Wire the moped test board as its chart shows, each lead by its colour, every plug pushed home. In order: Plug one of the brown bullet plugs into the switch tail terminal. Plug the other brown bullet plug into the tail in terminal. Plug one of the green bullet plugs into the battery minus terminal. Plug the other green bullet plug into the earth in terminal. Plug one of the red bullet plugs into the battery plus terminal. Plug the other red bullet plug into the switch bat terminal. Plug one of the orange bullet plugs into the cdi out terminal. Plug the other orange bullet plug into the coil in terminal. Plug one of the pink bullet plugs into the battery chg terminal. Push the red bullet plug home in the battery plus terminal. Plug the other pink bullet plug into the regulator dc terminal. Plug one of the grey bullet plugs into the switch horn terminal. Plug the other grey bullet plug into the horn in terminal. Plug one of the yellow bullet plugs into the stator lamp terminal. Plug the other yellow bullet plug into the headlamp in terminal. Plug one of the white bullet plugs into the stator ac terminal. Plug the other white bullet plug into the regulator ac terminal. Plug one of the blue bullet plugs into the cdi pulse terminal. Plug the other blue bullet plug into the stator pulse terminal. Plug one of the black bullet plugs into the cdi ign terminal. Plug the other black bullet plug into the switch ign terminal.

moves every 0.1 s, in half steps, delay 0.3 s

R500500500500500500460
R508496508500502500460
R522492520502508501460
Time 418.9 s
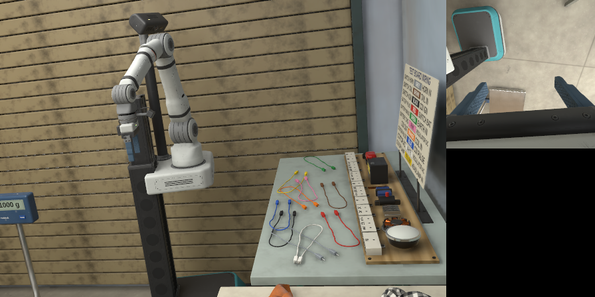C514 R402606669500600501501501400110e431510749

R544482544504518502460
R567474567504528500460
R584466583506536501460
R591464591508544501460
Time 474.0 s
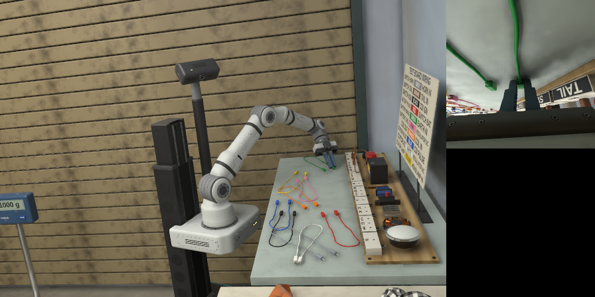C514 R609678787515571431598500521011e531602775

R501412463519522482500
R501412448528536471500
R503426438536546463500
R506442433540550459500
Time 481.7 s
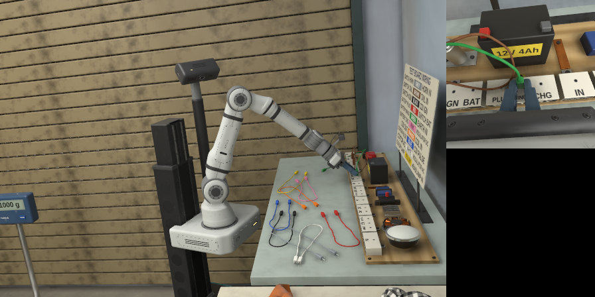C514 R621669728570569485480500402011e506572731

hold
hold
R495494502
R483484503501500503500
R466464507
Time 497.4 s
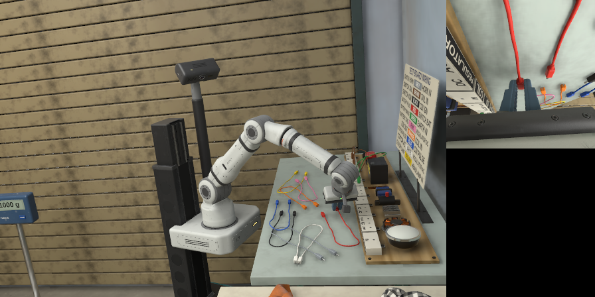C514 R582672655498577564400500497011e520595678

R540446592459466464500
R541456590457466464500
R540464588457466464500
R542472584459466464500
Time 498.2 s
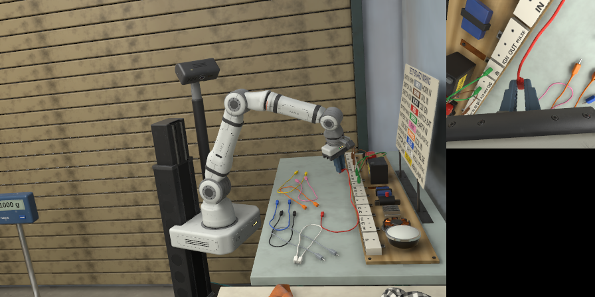C514 R597649689517596523417526451011e503572712

R548490585459466464500
R552496584459466464500
R556500586459466464500
R557510584462470468500
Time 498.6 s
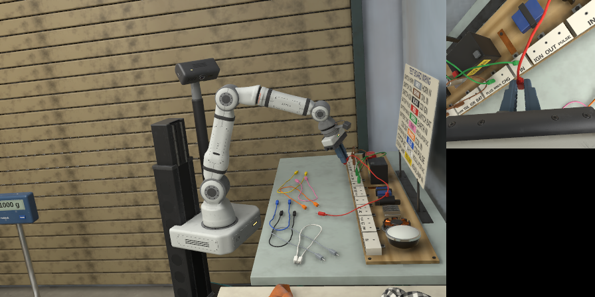C514 R606645706540592501441526424011e494568723

R557518578467472470500
R551530564474476475500
R540538548478482480500
R529548534486488487500
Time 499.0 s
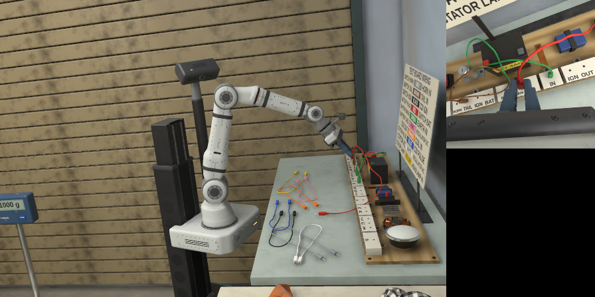C514 R617645724562577488466512407011e493568728

R519554521
R508550508498498499500
R499540502
R488524501
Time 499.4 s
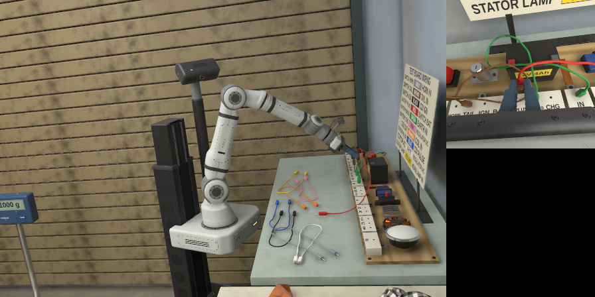C514 R625652734574566486480502402011e501570732

R481512503
R481502503
R487500501
hold
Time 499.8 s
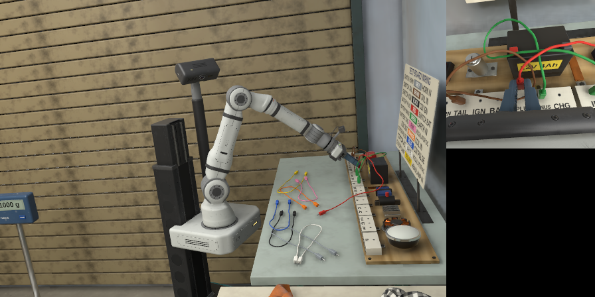C514 R626662737575565487482501402011e505572733

hold
hold
hold
R497504501
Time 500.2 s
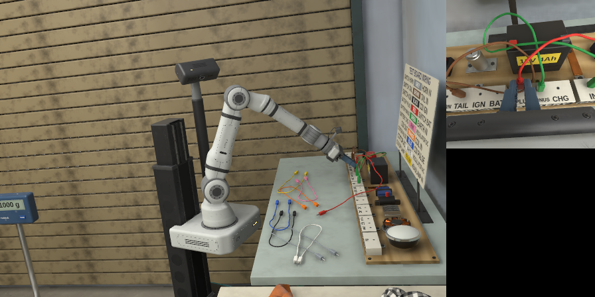C514 R623662737575565486482501402011e503571733

R493508501
R481506503
R472502505
R466500507
R469500506
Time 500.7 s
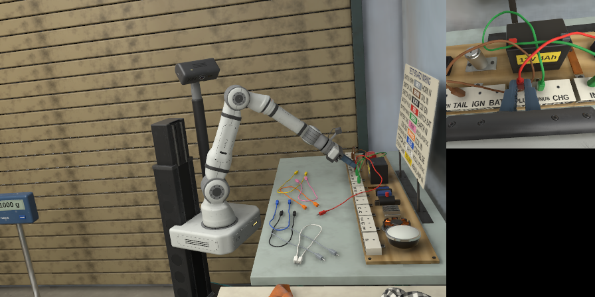C514 R623663737575565486482501402011e503571733

R481500505
R497498501
R521498496
R536496492
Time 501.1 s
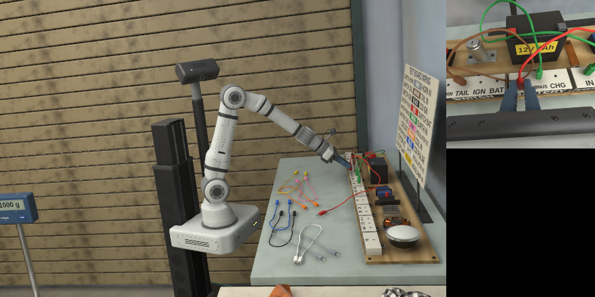C514 R617663738575565486482501402011e499569733

R538496493
R529494493499500497500
R517496497
hold
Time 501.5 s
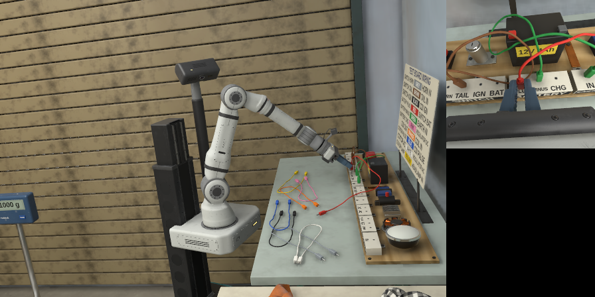C514 R620663738574565486482501402011e501570733

hold
hold
hold
hold
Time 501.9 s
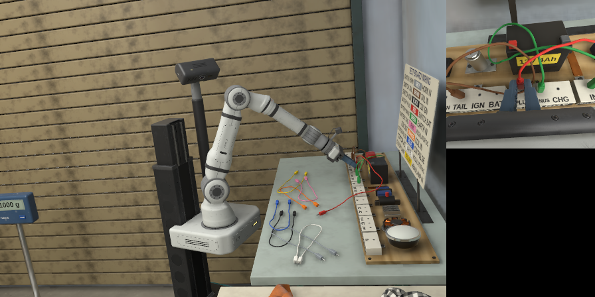C514 R624662737575564486482500402011e504571733

R497504501
R497508501
R500512500
R500512500
R500514500
